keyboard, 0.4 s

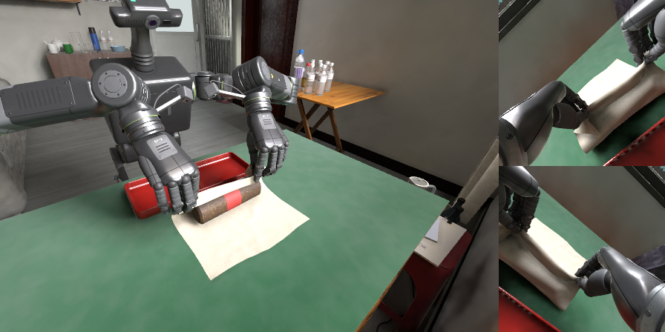R -108 288 328, 7 100 4, 71 -2 -70, 0, tips 14 43 123, 22 51 126, 4 49 126, -12 47 122, -28 49 109. L 29 288 429, -6 100 -5, -43 2 90, 0, tips 19 -44 123, 22 -56 127, 4 -41 121, -12 -47 121, -27 -49 109. Base. Camera 368, 2 53 85, 100 -3 0

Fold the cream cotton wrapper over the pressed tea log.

R> d8 f17 s10 L> d8 f19 s10
